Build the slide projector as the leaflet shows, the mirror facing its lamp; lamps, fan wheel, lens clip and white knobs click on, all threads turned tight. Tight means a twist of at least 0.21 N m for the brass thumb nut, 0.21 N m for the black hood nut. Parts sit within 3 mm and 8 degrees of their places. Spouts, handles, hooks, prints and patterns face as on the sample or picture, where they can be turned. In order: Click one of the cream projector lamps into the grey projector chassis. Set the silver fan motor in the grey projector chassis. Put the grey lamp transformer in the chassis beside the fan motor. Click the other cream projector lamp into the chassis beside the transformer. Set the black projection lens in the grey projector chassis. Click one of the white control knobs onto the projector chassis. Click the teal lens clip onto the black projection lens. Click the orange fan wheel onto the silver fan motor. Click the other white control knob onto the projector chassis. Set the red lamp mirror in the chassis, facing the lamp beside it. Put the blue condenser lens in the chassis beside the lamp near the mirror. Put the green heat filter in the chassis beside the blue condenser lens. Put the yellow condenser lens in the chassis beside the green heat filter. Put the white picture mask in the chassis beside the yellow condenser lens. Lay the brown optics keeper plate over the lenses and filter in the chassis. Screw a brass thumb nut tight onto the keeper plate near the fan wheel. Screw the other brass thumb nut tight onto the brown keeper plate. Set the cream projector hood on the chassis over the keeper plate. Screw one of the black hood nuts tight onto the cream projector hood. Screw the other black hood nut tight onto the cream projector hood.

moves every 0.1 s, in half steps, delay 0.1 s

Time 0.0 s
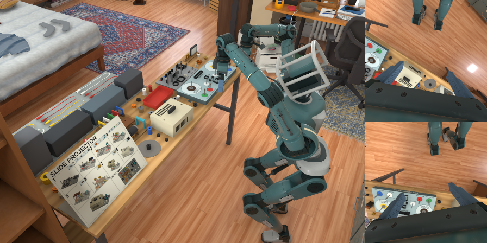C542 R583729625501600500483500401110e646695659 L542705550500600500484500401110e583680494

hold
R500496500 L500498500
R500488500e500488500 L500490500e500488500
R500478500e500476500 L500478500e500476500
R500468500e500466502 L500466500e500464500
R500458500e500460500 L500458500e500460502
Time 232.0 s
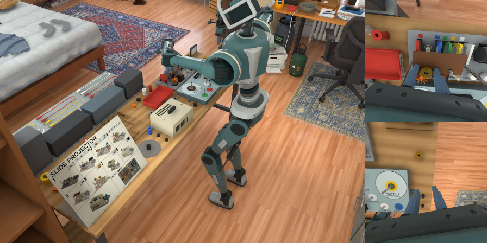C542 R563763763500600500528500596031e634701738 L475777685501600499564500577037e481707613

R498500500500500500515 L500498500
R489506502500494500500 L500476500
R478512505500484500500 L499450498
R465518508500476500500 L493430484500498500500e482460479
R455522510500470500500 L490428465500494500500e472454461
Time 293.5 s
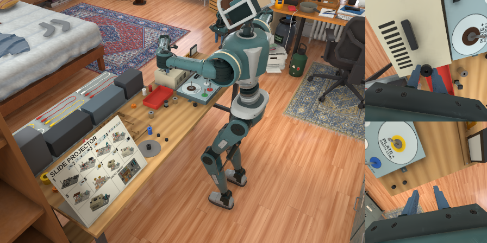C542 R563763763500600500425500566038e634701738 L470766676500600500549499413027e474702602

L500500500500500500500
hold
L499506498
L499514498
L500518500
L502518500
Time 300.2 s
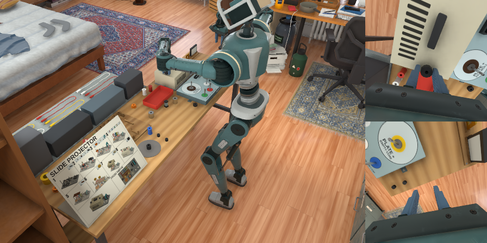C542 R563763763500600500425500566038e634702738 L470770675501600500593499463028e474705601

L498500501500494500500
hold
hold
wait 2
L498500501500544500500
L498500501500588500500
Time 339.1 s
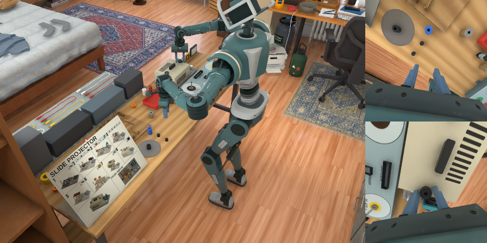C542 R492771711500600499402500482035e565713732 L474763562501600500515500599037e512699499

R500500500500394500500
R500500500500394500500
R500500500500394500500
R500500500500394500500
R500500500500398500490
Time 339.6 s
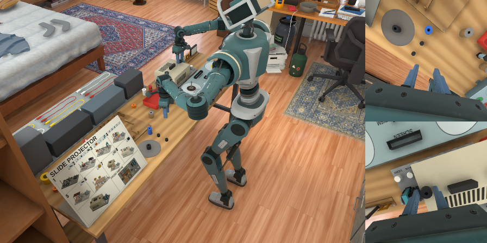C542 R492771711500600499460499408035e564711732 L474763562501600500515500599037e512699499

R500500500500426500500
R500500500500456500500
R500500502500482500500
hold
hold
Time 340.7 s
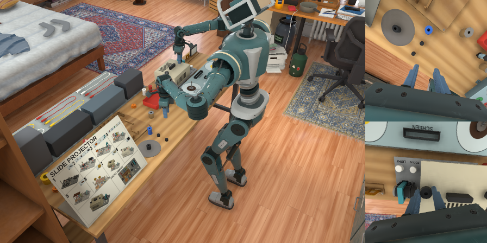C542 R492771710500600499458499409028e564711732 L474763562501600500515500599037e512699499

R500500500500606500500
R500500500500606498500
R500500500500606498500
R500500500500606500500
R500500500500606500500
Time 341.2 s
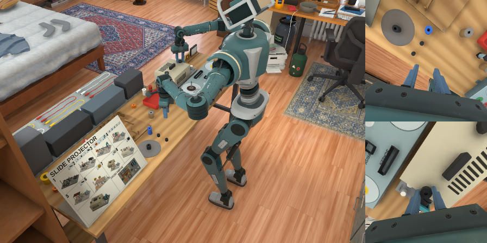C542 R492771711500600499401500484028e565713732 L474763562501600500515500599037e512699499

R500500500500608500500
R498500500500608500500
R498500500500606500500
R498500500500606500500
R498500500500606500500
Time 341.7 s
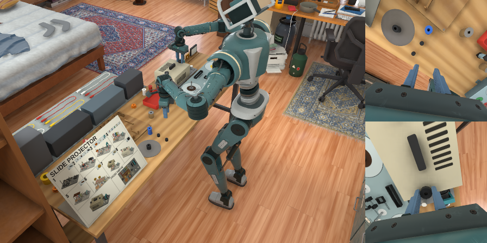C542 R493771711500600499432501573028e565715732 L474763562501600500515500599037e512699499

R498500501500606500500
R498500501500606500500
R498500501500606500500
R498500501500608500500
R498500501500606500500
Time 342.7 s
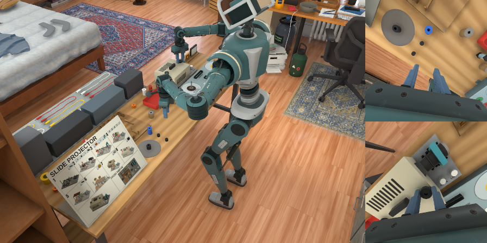C542 R492771710501600499593500536028e565720730 L474763562501600500515500599037e512699499

R499500504500608500500
R500500502502608500500
R500500502502608499500
R500500502500602498500
R500500502500574500500
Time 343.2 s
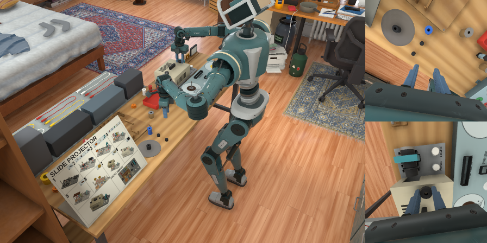C542 R492771710501600499583499444028e564723729 L474763562501600500515500599037e512699499

R500500502500536500508
R501500502500476500500
R501500502500424500500
R500500500500398500500
R500500498500392500500
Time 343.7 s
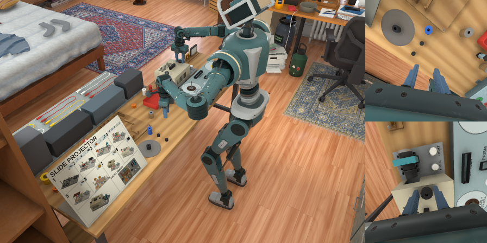C542 R492771711501600500596499471036e565722729 L474763562501600500515500599037e512699499

R500500500500394500500
R498500500500394500500
R500500500500394500500
R500500500500394500500
R500500500500394500500
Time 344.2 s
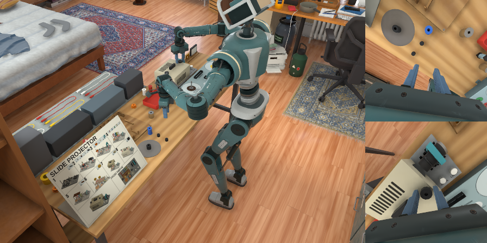C542 R492771711500600500578499563036e565719731 L474763562501600500515500599037e512699499

R500500500498394500500
R500500500498394500500
R500500502500394502500
R500500500500394502500
R500500500500394500500
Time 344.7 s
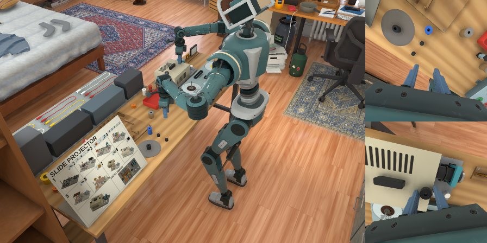C542 R492771711500600500492500600036e565717731 L474763562501600500515500599037e512699499

R500500500500394500500
R500500500500394500500
R500500500500394500500
R500500500500394500500
R500500500500394500500
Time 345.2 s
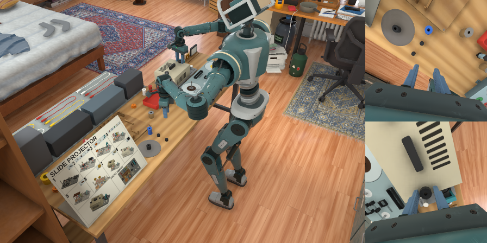C542 R492771711500600499413500549036e565714732 L474763562501600500515500599037e512699499

R500498500500394500500
R500498500500394500500
R500500500500392500500
R500500500500394500500
R500500500500396500500
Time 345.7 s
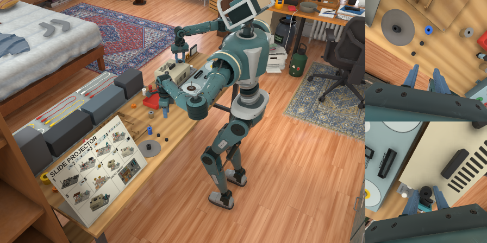C542 R492771711500600499407500464036e564713732 L474763562501600500515500599037e512699499

R500500500500394500500
R500500500500394500500
R500500500500394500500
R500500500500398500490
R500500500500426500500
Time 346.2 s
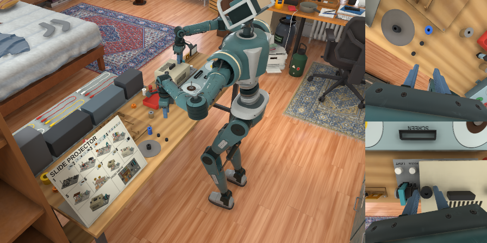C542 R492771711500600499486499401036e564711732 L474763562501600500515500599037e512699499

R500500500500458500500
R500500502500482500500
hold
hold
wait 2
R500500502500544498500
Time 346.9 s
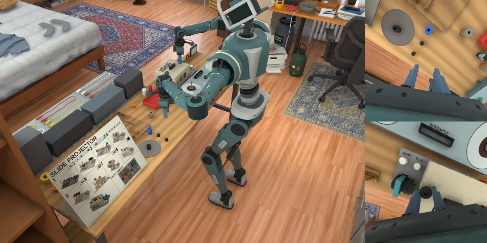C542 R492771710500600499506499400028e564711732 L474763562501600500515500599037e512699499

R500500502500586498500
R500500502500606500500
R500500502500602500500
R500500502500580500500
R500500500502554500500
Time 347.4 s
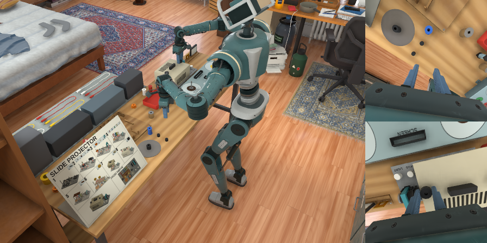C542 R492771710501600499436499423028e564712732 L474763562501600500515500599037e512699499

R500500500502540500500
R500500500500536500500
R500500500500534500500
R500500500500540500500
R500500500500564500500
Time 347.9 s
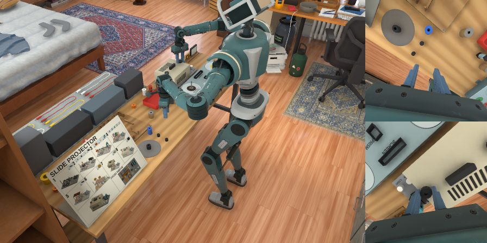C542 R492771711500600499413500451028e564713732 L474763562501600500515500599037e512699499

R500500500500588500500
R500500500500602500500
R500500500500606500500
R498500500500606500500
R498500500500608500500
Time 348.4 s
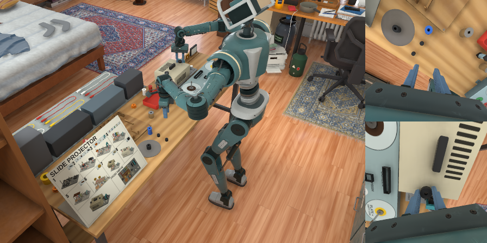C542 R492771711500600499405500533028e565714732 L474763562501600500515500599037e512699499

R498500500500608500500
R498500501500600500500
R498500501500576500500
R498500501500550500500
R498500501500540500500
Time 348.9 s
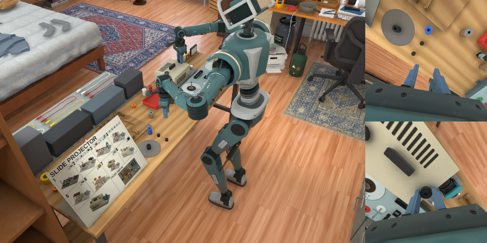C542 R492771710500600500461501592028e565716731 L474763562501600500515500599037e512699499

R498500501500536500500
R498500501500534500500
R498500501500540500500
R498500501500564500500
R498500501500590500500
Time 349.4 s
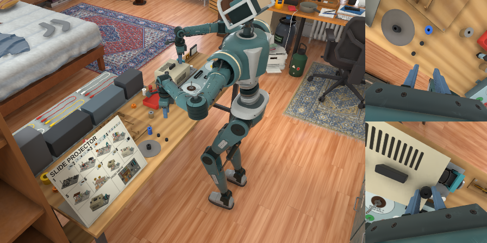C542 R492771710501600499497501600028e565717731 L474763562501600500515500599037e512699499

R498500501502604500500
R498502501502600500500
R498500501500578500500
R500500502500552500500
R500500502502538500500
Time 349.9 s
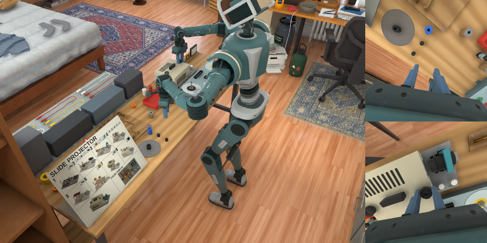C542 R492771710501600499570500572028e564719730 L474763562501600500515500599037e512699499

R500500502502536500500
R500500502500534500500
R500500502500538500500
R500500502500564500500
R500500502502590500500
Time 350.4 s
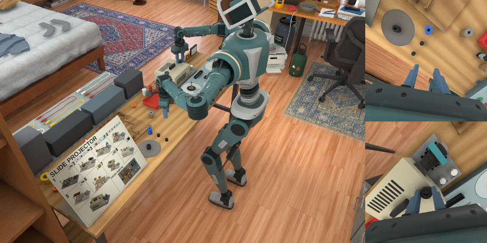C542 R492771710501600499591500542028e565720730 L474763562501600500515500599037e512699499

R500502502502602500500
R500502502500606500500
R500502502500606500500
R500502502500600500500e500504498
R500502502500566500500 Le504506501
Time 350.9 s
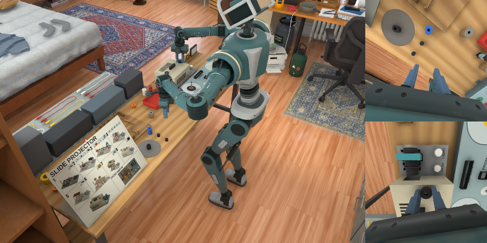C542 R492771710500600499591499459028e565723729 L474763562501600500515500599037e512699499

R500502502500532500500
R500502502500512498500
R500502502500508498500
R500500502500508500500
R500500502500500500508
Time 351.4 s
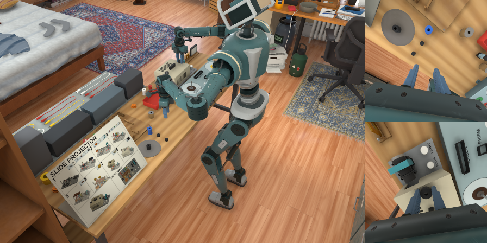C542 R492771710501600499573499431028e564723729 L474763562501600500515500599037e512700499

R500500502500462500500
R500502500500418500500
R500500498500396500500
R500500500500394502500
R500500500500394502500
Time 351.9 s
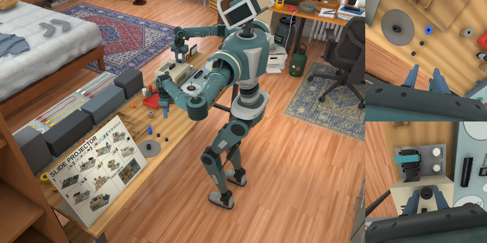C542 R492771711501600500598499481036e565721730 L474763562501600500515500599037e512700499

R500500500500394500500
R500498500500394500500
R500500500500394500500
R500500500500394500500
R500500500500394500500
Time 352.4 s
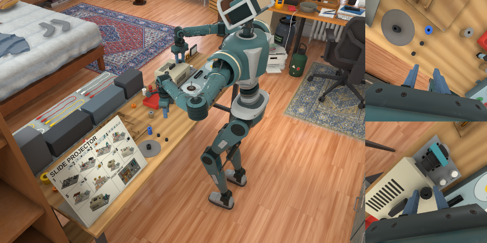C542 R492771711501600500571500570036e564718731 L474763562501600500515500599037e512700499

R500500500500394502500
R500500500500394502500
R500500500500394500500
R500500500500394500500
R498500500500394500500
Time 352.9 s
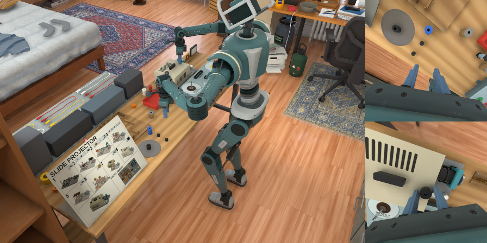C542 R492771711500600500482500598036e565716732 L474763562501600500515500599037e512700499

R500500500500394500500
R500500500500394500500
R500500500500392500500
R500500500500394500500
R500500500500394500500
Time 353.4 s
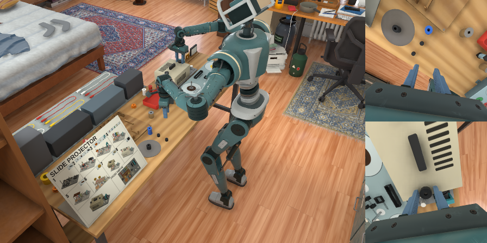C542 R492771711500600500408500540036e565714732 L474763562501600500515500599037e512700499

R500500500500394500500
R500500500500394500500
R500500500500396500500
R500500500500394500500
R500500500500394500500
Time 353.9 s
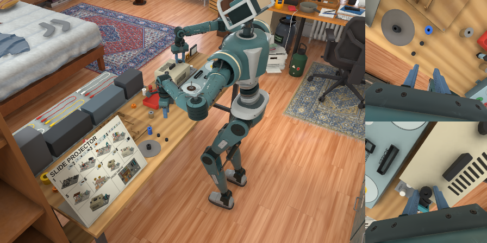C542 R492771711500600499415500447036e564712732 L474763562501600500515500599037e512700499

R500500500500394500500
R500500500500392500500
R500500500500398500490
R500500500500428500500
R500500500500458500500
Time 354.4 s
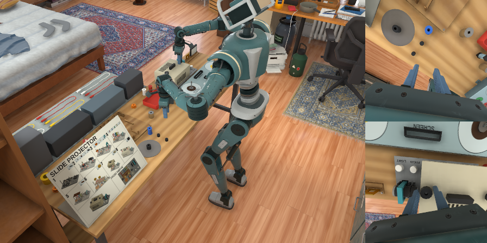C542 R492771710500600499493499400029e564711732 L474763562501600500515500599037e512700499

R500500502500482500500
R500500502500494500500
hold
hold
R500500502500544500500
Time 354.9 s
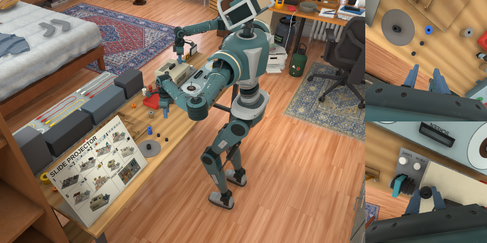C542 R492771710500600499507499400028e564711732 L474763562501600500515500599037e512700499

R500500502500588500500
R500500502500606498500
R500500500500608498500
R500500500500606500500
R500500500500606500500
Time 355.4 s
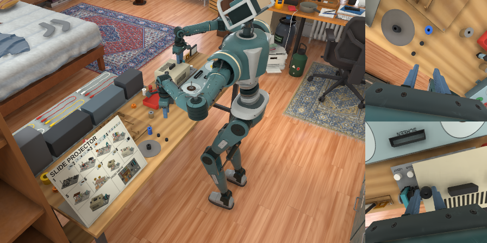C542 R492771711501600499433500426028e564712732 L474763562501600500515500599037e512700499

R500500500500606500500
R500500500500606500500
R500500500500606500500
R500500500500608500500
R498500500500606500500
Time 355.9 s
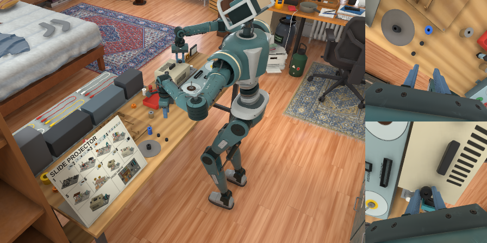C542 R492771711500600499401500514028e565714732 L474763562501600500515500599037e512700499

R498500500500606500500
R498500500500606500500
R498500500500600500500
R498500501500576500500
R498500501500552500500
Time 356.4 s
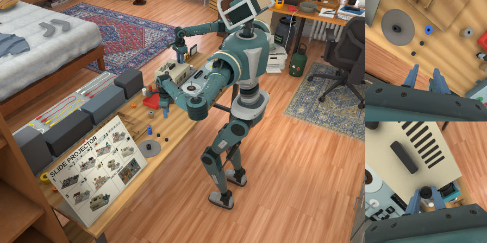C542 R493771710500600499452500588028e565716732 L474763562501600500515500599037e512700499

R498500501500540500500
R498500501500536500500
R498500501500536500500
R498500501500540500500
R498500501500564500500
